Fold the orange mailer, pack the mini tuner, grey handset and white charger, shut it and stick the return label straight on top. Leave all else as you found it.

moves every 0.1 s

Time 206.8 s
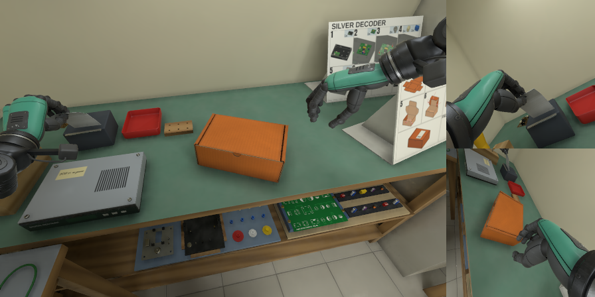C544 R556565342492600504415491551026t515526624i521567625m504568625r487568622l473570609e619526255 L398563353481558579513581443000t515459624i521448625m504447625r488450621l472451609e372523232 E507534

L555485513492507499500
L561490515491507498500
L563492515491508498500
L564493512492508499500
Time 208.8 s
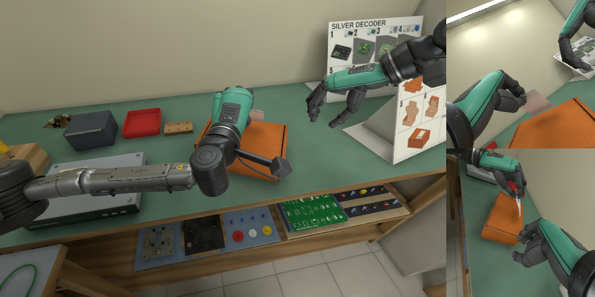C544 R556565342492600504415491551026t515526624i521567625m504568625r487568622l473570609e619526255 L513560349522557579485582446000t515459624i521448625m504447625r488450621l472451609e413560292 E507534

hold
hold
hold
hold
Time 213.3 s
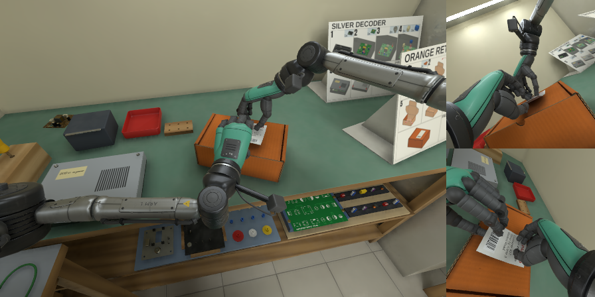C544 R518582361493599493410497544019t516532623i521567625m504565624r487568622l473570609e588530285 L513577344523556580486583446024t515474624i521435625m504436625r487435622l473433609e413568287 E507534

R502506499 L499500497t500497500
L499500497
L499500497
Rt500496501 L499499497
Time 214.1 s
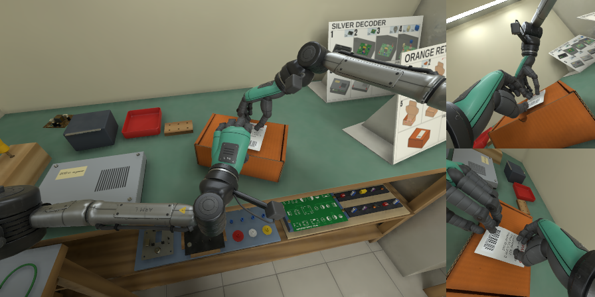C544 R518582361493599493410497544019t515532623i521567625m504566624r487568622l473570609e588530285 L512577341523556580486583446021t515471624i521435625m504436625r487435622l473433609e411569286 E507534

L499500497
L499500497e500497501
L499500497
L500499497
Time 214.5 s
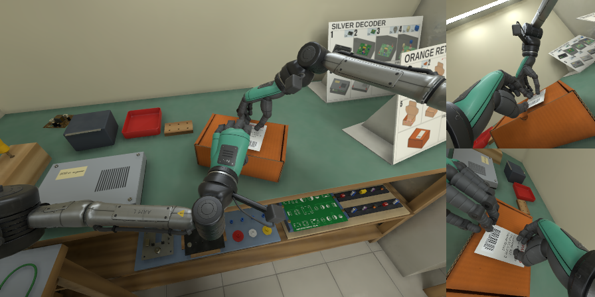C544 R518583361493599493410497544019t515532623i521567625m504566624r487568622l473570609e588531285 L511577339523556580486583446021t515471624i521435625m504436625r487435622l473433609e411568286 E507534

L500500497
hold
hold
hold
L498497494t500506500i500494500m500493500r500493500l500493500
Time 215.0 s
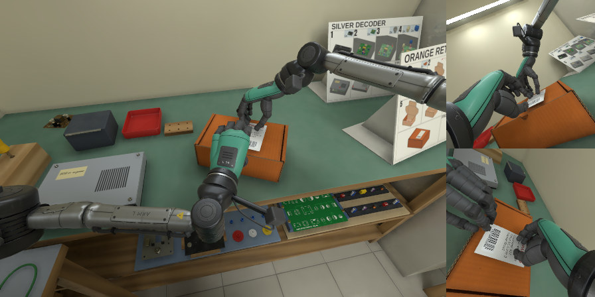C544 R518583361493599493410497544019t515532623i521567625m504566624r487568622l473570609e588531285 L511577338523556580486583446021t515471624i521435625m504436625r487435622l473433609e411568286 E507534

R502505500 L494493488499500500500t500512500i500488500m500488500r500490500l500489500
R501497499 L484487491495503502500t500512500i500488500m500488500r500489500l500490500
R500490497 L473483501491506505500l500493500
R496489484 L461480515486510509500e449451483
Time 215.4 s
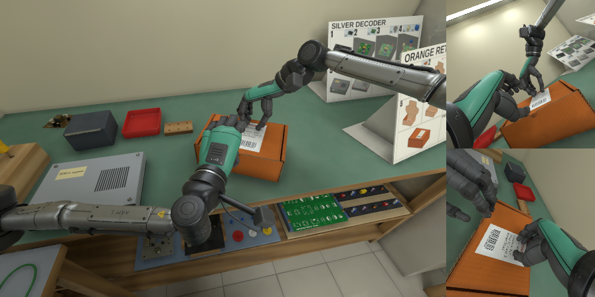C544 R518581360493599492410497544023t515529624i521567625m504567625r487568622l473570609e588530285 L505573335524561575481579442045t515483624i521423625m504423625r487423622l473421609e403563283 E507534

R491495471t500498501m500501501 L454480523483512511500e445441475
R492506475 L452479526481513511500e451441469
R497515489 L454482525481513511500
R500514499 L457483525482512510500
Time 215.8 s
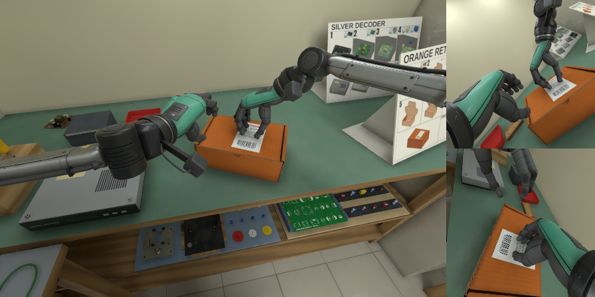C544 R516582352493599492410497544025t515527625i521567625m504568626r487568622l473570609e594529282 L486566345524581553460558429047t515484624i521422625m504422625r487422622l473420609e385542273 E507534

R501508501 L460484524483511509500
L461485524484511509500
L460485526483511509500
R501507501t499499499 L460485526482512509500
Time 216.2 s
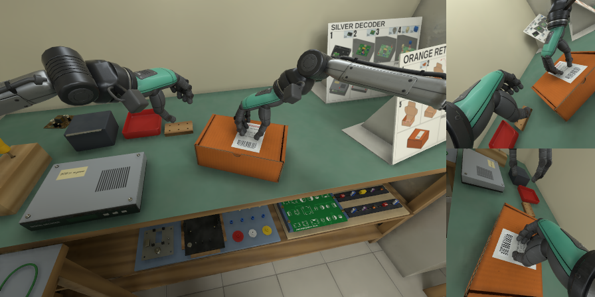C544 R516583352493599493410497544025t515527625i521567625m504567625r487568622l473570609e594530282 L471560353520592534446539426047t515484624i521422625m504422625r487422622l473420609e381533269 E507534

R501500501 L473489517487509506500
R500492500 L489495506494505503500e503502505
R497490487
R492492471t500500501e514489490
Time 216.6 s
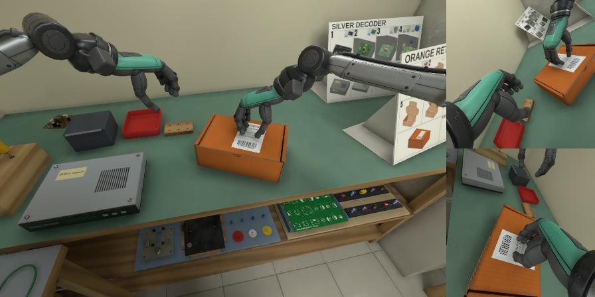C544 R515581350493599492410497544026t515526624i521567625m504568626r487568622l473570609e595528281 L461557357516597518436524427047t515484624i521422625m504422625r487422622l473420609e383532270 E507534

R492505472e512496492
R496514487e505502497
R499515498
hold
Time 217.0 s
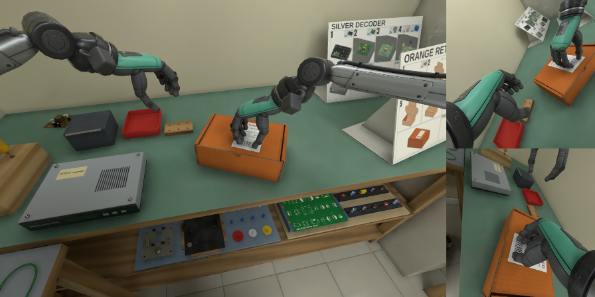C544 R513583344493599492410497544027t515525625i521567625m504567625r487568622l473570609e598527279 L462556357516597518436524427047t515484624i521422625m504422625r487422622l473420609e383532271 E507534

Rt500501500
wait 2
Rt500502499
Rt500500499i500502500m500502500r500502500l500502500
R502495500t500494499i500508500m500509500r500507500l500507500
R505480500t500489499i500511500m499514500r500510500l500510500 L500500501
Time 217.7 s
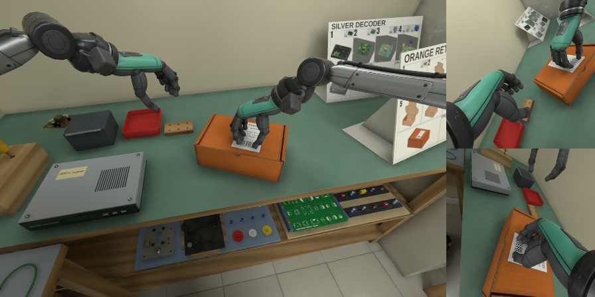C544 R514582343493599492410498544030t515524624i521569625m504570625r487570622l473572609e598527279 L462556357516597518436524427047t515484624i521422625m504422625r487422622l473420609e383532271 E507534

R519469498501501501500t500490500
R537469495503502501500t500495500m500503500e525490478
R552473492504503500500t500499501e532490469
R558475492504503500500
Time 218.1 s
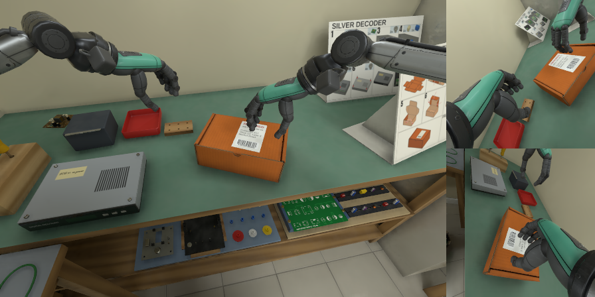C544 R526571342493600496412495547048t515515624i521578625m504579625r487578622l473580609e607523271 L462556357516597518436524427047t515484624i521422625m504422625r487422622l473420609e383532271 E507534

R559476492504503500500m500499500
R559476492504503500500
R559476492504503500500e522498466
R558477492503503500500
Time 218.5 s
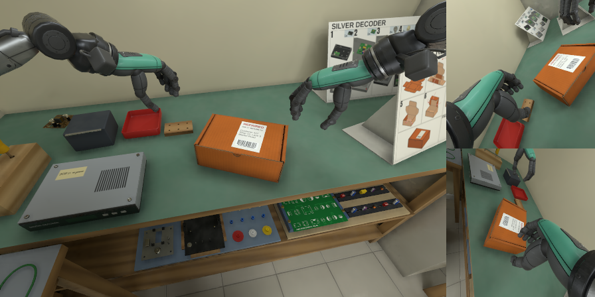C544 R550561339492600503414492550048t515515624i521578625m504578625r487578622l473580609e618523256 L462557357516597518436524427047t515484624i521422625m504422625r487422622l473420609e383532271 E507534

R540484494502502500500
R518492497
R502499500
hold
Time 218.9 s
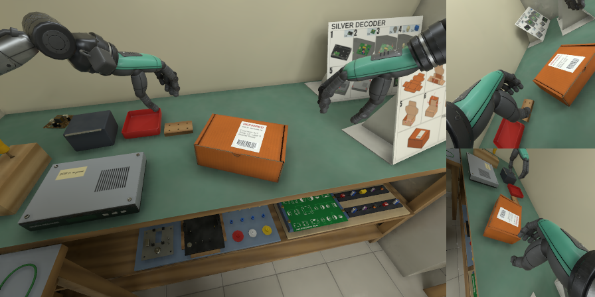C544 R561557338492600505415491551048t515515624i521578625m504578625r487578622l473580609e621523251 L462556357516597518436524427047t515484624i521422625m504422625r487422622l473420609e382532271 E507534

hold
hold
hold
hold
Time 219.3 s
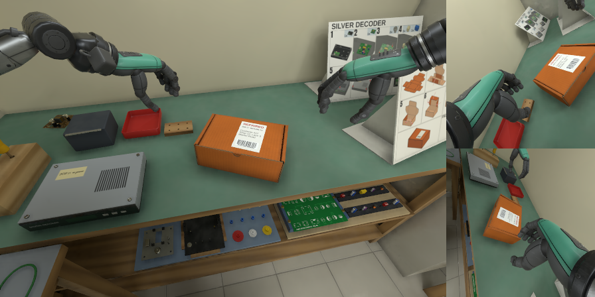C544 R561557338492600504415491551048t515515624i521578625m504578625r487578622l473580609e621523251 L462556357516597518436524427047t515484624i521422625m504422625r487422622l473420609e383532271 E507534

hold
hold
hold
hold
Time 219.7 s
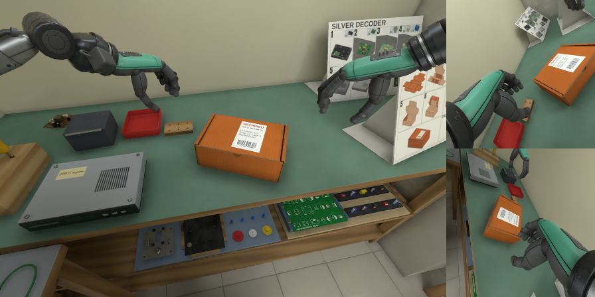C544 R561557338492600504415491551048t515515624i521578625m504578625r487578622l473580609e621523251 L462556357516597518436524427047t515484624i521422625m504422625r487422622l473420609e383532271 E507534

hold
hold
hold
hold
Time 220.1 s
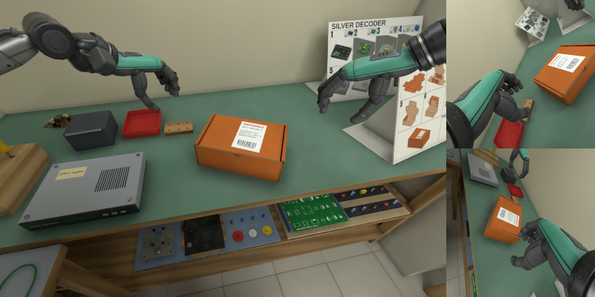C544 R561557338492600504415491551048t515515624i521578625m504578625r487578622l473580609e621523251 L462556357516597518436524427047t515484624i521422625m504422625r487422622l473420609e383532271 E507534

done
